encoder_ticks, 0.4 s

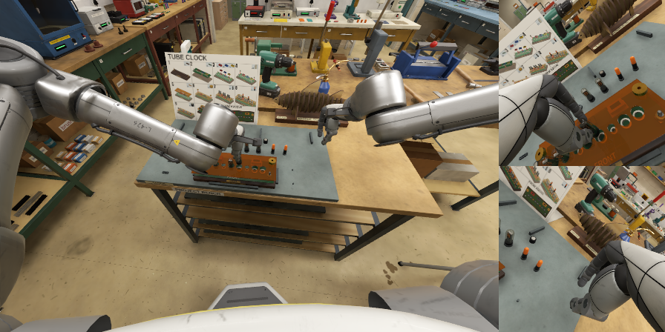R joints 110 83 -126 137 43 -50 96, 567 -281 167, 0 0 -100, 100 -1 0, 10, tips 15 32 134, 17 70 135, 7 47 80, -11 43 71. L joints 93 44 -99 132 43 -75 109, 546 2 125, 2 0 -100, -98 19 -2, 4, tips 16 -36 133, 17 -64 135, 7 -49 68, -11 -46 60. Torso joints 722. Base. Head -4 50. Camera 132 -7 557, 64 -4 -77, -7 -100 0
3295,2993,615,3608,2537,1477,3142,10,15,32,134,17,70,135,7,47,80,-11,43,71,3106,2550,924,3550,2532,1200,3291,4,16,-36,133,17,-64,135,7,-49,68,-11,-46,60,722,0,0,2048,2002,2614

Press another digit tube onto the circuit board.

3295,2994,615,3608,2536,1477,3143,11,15,31,134,16,70,135,6,47,80,-11,43,71,3102,2547,923,3550,2530,1199,3292,0,17,-49,129,19,-50,130,7,-50,67,-11,-47,59,722,0,0,2048,2002,2614
